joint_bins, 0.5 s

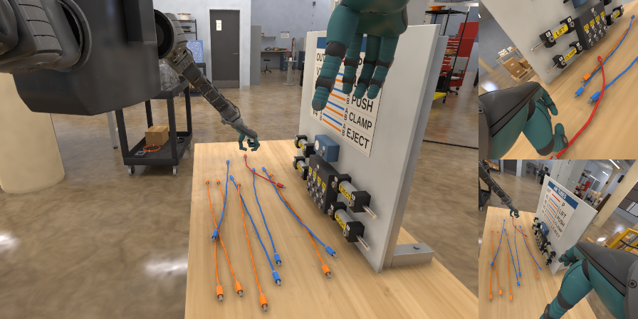R joints 107 62 -94 95 -53 75 148, 512 -243 513, -17 7 -98, 39 92 0, 96, tips 15 -12 123, 21 106 124, 4 106 125, -13 107 122. L joints -64 64 20 69 -17 33 83, 209 692 58, 6 -10 -99, -100 3 -6, 9, tips 18 -30 106, 18 -64 108, 7 -43 74, -10 -41 66. Torso joints 570. Base. Camera 478 -629 575, -22 90 -38, 97 24 0

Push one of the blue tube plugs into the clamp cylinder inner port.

128 128 128 128 128 128 128 255 128 128 128 128 128 128 128 128 128 128 128 128 122 97 167 197 43 130 168 24 128 128 128 128 128 128 128 128 128 128 128 128 128 128 128 128
